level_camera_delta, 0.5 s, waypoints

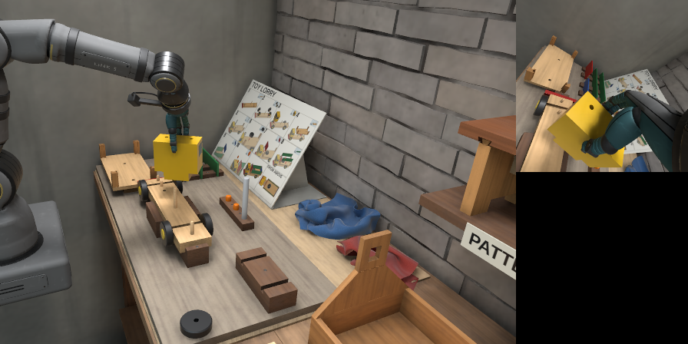R -170 364 958, 1 100 0, 9 0 100, 51, tips 13 6 105, 18 69 105, 3 70 105. Camera 576, 2 41 91, 100 -6 0

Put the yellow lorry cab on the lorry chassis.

R453513546500450501485t501522497i500485498m500491498
